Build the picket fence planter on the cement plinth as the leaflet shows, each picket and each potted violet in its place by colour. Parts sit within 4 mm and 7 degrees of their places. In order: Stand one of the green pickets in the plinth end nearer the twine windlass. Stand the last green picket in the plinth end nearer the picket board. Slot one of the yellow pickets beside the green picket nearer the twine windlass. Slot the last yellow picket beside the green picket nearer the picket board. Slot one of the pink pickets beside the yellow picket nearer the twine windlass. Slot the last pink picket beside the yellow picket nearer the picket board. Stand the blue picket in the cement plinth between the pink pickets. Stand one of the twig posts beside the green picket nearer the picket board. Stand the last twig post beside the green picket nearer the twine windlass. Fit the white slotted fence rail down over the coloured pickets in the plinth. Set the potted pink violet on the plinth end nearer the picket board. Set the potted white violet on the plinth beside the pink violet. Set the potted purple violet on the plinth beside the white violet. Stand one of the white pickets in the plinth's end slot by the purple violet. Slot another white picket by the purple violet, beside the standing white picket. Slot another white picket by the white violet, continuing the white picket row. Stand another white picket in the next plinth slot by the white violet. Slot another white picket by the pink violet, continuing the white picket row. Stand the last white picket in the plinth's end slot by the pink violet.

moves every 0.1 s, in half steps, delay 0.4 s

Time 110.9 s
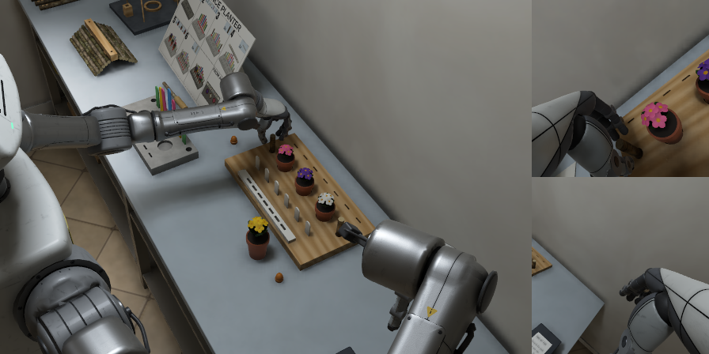C547 R560707383500600500579500562104t509490633i525612635m507613635r489613631e506680291 L508814579496600506414500450032t515474634i526425636m506425636r489456572e412758521

Li500506500m500506500
Lt501495500i500507500m500506500
Lt501496500i500507500m500506500
Lt501496500i500507499m500506499
Lt501496500i500507499m500506499
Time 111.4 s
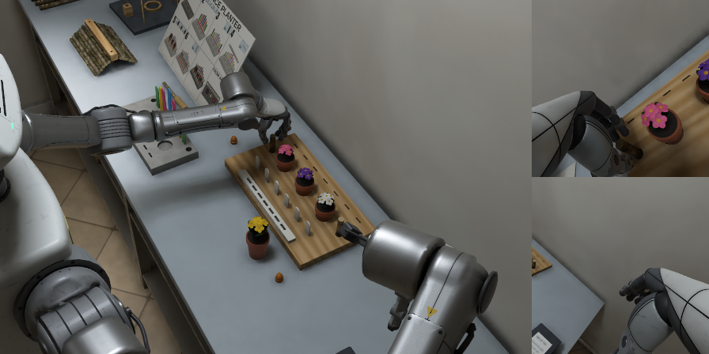C547 R560707383499600500579500562104t509490633i525612635m507613635r489613631e506680291 L509814580496600506414500450024t515469634i526430636m506429636r489456572e412758521

Lt501496500i500506500m500505500
Lt500499500i499500500m501500500
Lt501492497i498502498m500502498r500500499
Lt502484495i498506497m500506497r500500497
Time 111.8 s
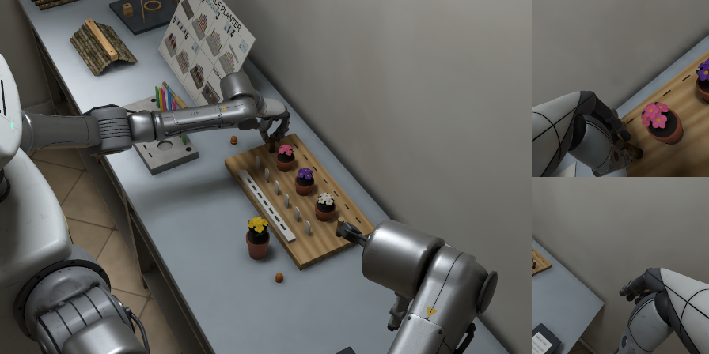C547 R560707383499600500579500562104t509490633i525612635m507613635r489613631e506680291 L509814580496600506414500450011t516464634i526438635m506436635r489456572e412758521

Lt502480493i498509496m499509496
L497494500t501482494r500500497
L497482500t501483494i498510497m499510496r500500497
L496466499t501483494i498510497r500500497
